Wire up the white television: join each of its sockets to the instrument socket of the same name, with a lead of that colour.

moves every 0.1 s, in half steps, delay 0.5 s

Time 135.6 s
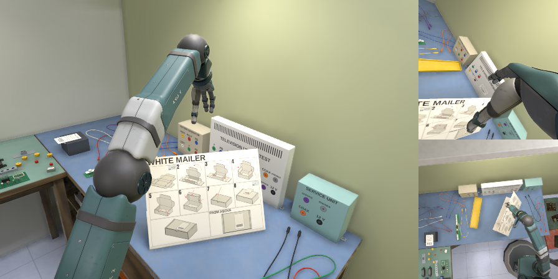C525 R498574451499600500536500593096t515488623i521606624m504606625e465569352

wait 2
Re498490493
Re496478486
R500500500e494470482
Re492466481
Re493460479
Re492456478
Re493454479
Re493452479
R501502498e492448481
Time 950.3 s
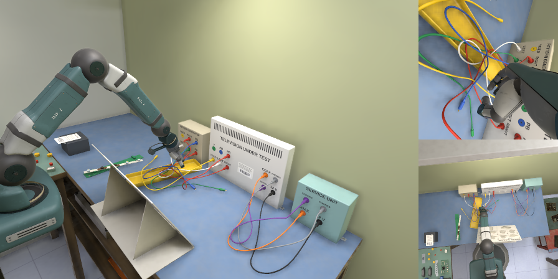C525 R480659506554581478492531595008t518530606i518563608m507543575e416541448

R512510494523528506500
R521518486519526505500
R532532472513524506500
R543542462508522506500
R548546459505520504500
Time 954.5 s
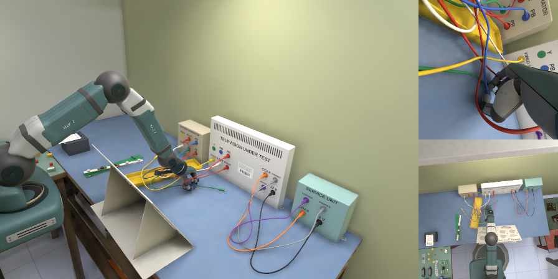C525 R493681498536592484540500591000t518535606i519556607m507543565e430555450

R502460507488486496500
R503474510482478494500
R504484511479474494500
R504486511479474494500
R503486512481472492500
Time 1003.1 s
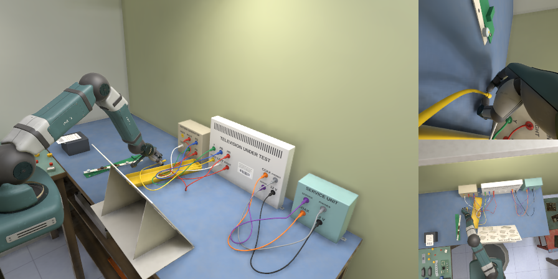C525 R450680552564574518473500596009t517528607i518559608m506545562e406563474

R508500509
R506500505
Ri500499500
hold
R500500500500500500500
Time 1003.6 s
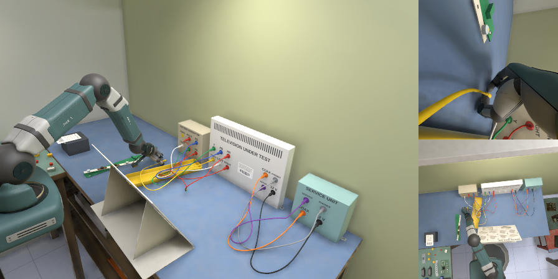C525 R451680553564574518473500596006t518531607i518560608m506545562e407564474

hold
hold
hold
Rt500500501
hold
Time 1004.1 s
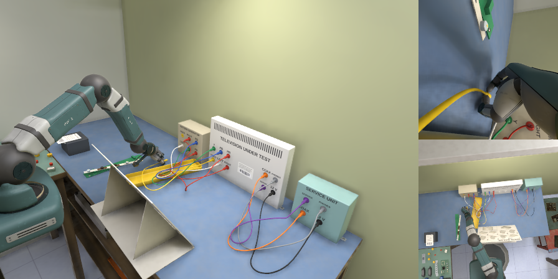C525 R451680554565574518473500596005t518532607i518559608m506545562e407564474

Rt500499501
hold
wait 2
Rt500499500
hold
Rt500496501i499506500m500499502
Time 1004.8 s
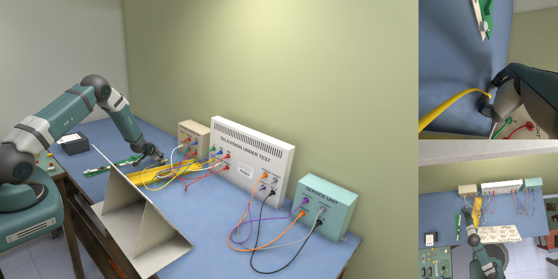C525 R451680554564574518473500596005t518532607i518559608m506545562e407564474

Rt500497500m500499507
R503500500m500499508
Ri500501499m500499507
R503500502m500500505
R505500507t500501500
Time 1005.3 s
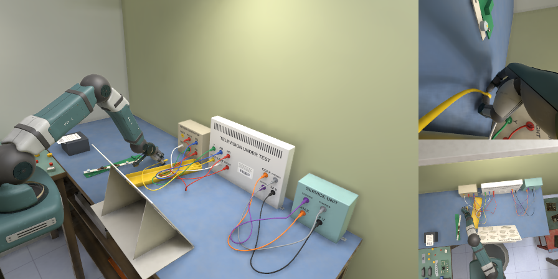C525 R451680554564574518473500596007t517531607i518560608m506545563e407564474

R507500508502502501500m500500502
R505500504
R502500501500500500500m500500501
hold
hold
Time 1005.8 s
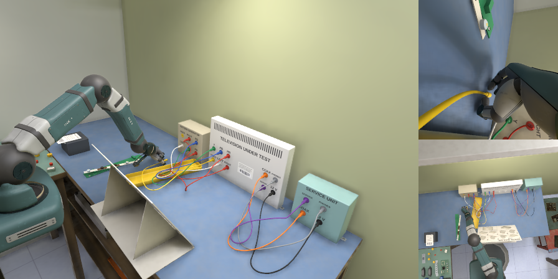C525 R452680554565574518473500596010t518529607i518564608m506543573e407565474

hold
hold
R503500500t500505499i500495500
hold
Ri501495500
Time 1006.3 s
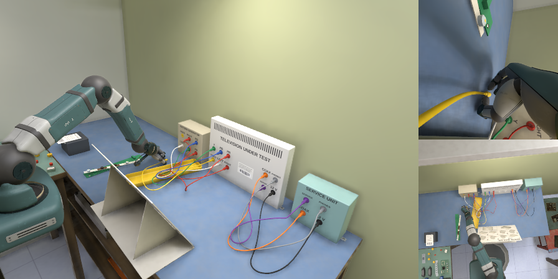C525 R453680555564574518474500597009t518530607i518564608m506543574e408565474

Rt500502500
Rt500500499i500497498m500500499
Rt501504497i501494496m500500497
Rt501508495i502491495
Rm500500497
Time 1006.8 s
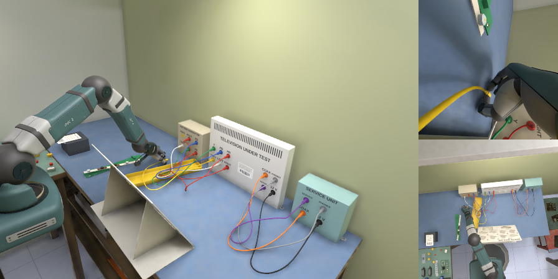C525 R453680555565574518474500597003t518534606i518560608m506543574e408565474

Rt501509496i502491496m500500497
Rt501509496m500500497
R497492500t501510496i501490496m500500497
R493484502498498499500i500490495m500500497
R490476503494494495500
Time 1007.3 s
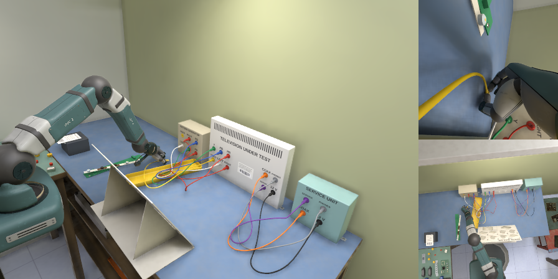C525 R453680555565574518474500597000t518535605i519557606m506543571e408565474

R489470504489490494500t501511495i501489494m500500497
R489468507483484489500
R491466508480480487500
R494466508477478487500t501511494m500501498
R497464508476478486500
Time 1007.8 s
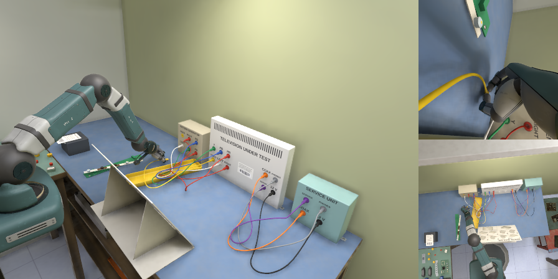C525 R452677555565574518472502596000t518535606i518557608m507543566e407563474

R498466509477478487500
R500468510477476487500
R503468510477476487500
R505468509479478488500
R509468512480480490500
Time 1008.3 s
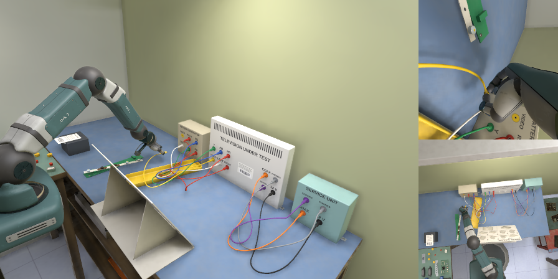C525 R450667557570569517456524587000t518535606i519556608m507544563e403556471

R516468515482482491500
R525470520485486493500
R531472522487488494500
R534478524489490494500
R537484524492494497500
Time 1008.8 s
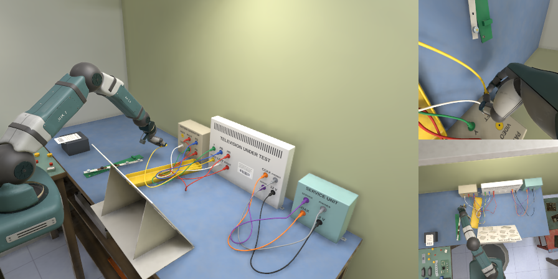C525 R451658560574564519443546568000t518535606i519556608m507545563e402554470

R540494527
R539502528498502499500
R531508525
R524508521501502498500
R513504513
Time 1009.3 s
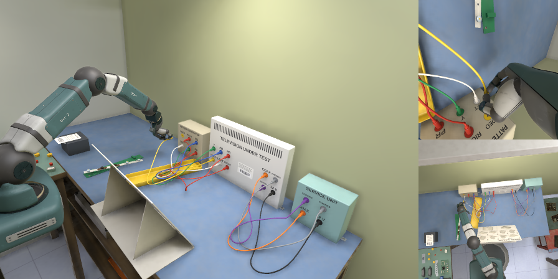C525 R459652567575563520439556556000t518535606i519556608m507545563e405559472

R505500504
hold
hold
R502500501498502503500
R503498502495504506500
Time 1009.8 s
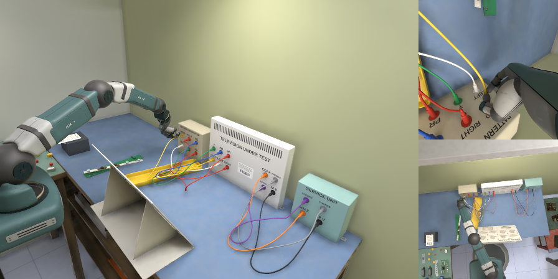C525 R467653573576563518440557556000t518535606i519556608m507545563e409570476

R505498504495506506500
R505498504495504506500
R503502502
R505502504499500502500
R505502504
R502502504500500500500
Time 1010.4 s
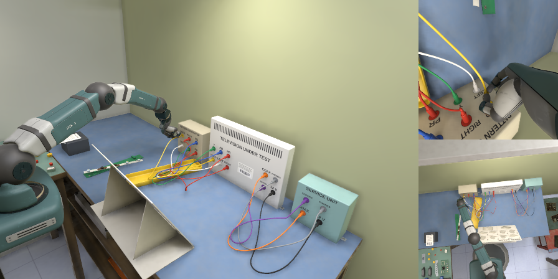C525 R467653573575565515439556556000t518535606i519556608m507545563e409573477

R500502503
R503500502
hold
R505500504
hold
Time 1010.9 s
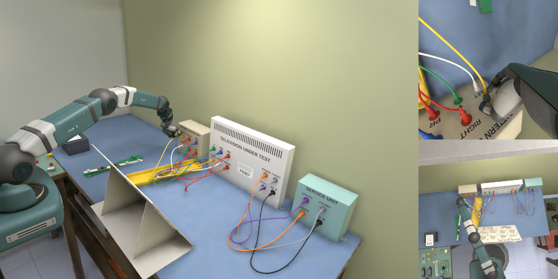C525 R468653574573567513439556556000t518535606i519556608m507545563e410578478

R505500504
hold
hold
hold
hold
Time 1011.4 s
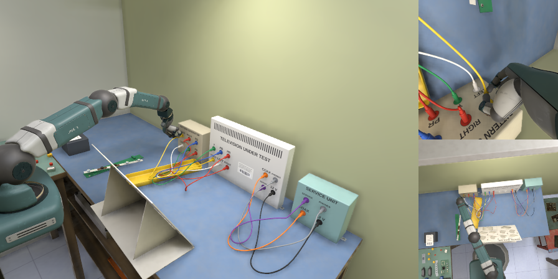C525 R468653575573567513439556556000t519535606i519556608m507545563e410579478

hold
R503500502t501516490i503486491
R508500503t501517489i503485490
R509498505500502500500t501518489i503484490
R511500506
R511500509
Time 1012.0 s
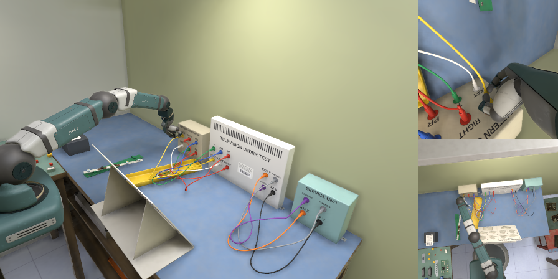C525 R469653575574567513439556556000t519535606i519556608m507545563e410580478

R509500507
hold
hold
hold
R502500501t500509495i501491495
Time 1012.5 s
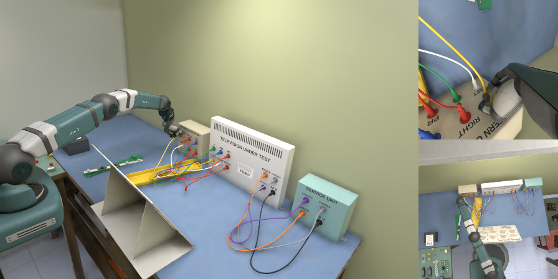C525 R470653576573567512439556556000t519536606i519556608m507545563e411584479

R498500499t500499500i500499500
Rt500498500i500502500
R498500499501498498500t500495500i500505500
R498504499505494494500t500493500i499509500m500499503
R497508495509492489500t499496501i499507500m500499506
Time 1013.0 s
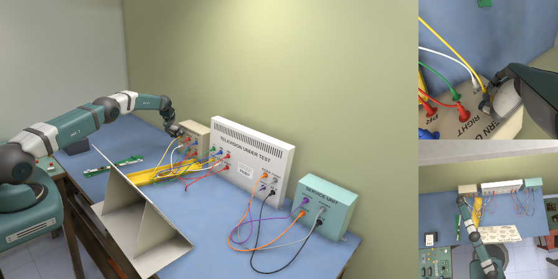C525 R471653576573567512440556556000t519536606i519556608m507545563e411585479

R497506495510490487500t499498500i499503499
R497506495510490487500t499500500m500500506
R497504498506492492500i499500500m500500506
hold
hold
